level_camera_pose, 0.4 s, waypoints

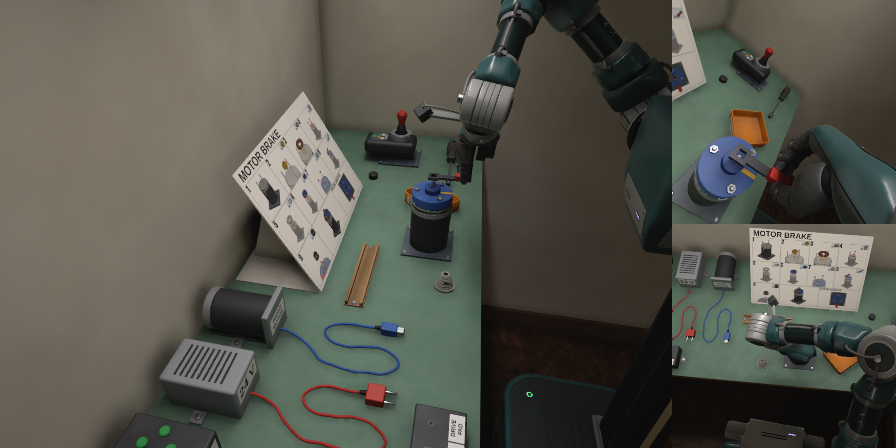R 242 490 821, 1 100 2, 24 -2 97, 11, tips 15 34 124, 23 60 125, 6 59 125, -10 43 56, -22 42 51. Base. Camera 682, -2 59 80, 100 4 0
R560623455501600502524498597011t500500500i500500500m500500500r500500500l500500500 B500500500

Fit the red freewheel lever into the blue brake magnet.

R560625455501600501523498597000t501520493i499490496m500490495r500499500
